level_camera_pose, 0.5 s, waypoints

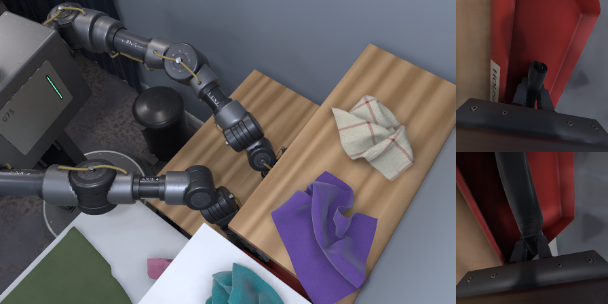R 66 1015 224, 55 72 -42, 57 -69 -44, 19. L 176 1014 363, 55 72 -43, 57 -70 -44, 19. Base. Camera 1842, -2 88 47, 100 3 0
R516754306555572458557431456019 L544754341555572457557430456019 B500500500

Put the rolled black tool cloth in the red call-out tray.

R517753306555571457557430457030 L545753340555571457557430456030
